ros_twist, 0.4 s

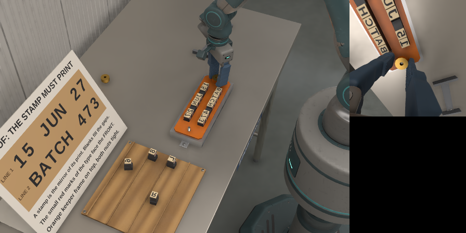R 422 -209 49, 0 0 -100, 54 -84 0, 33. Base. Camera 446 913 1129, 6 -65 -76, -100 -10 0

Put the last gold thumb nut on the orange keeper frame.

twist: {linear: {x: 0.005, y: -0.001, z: 0.069}, angular: {x: 0.00, y: 0.00, z: 0.01}}
gripper: {position: 0.033}
cmd_vel: {linear: {x: 0.000, y: 0.000}, angular: {z: 0.000}}
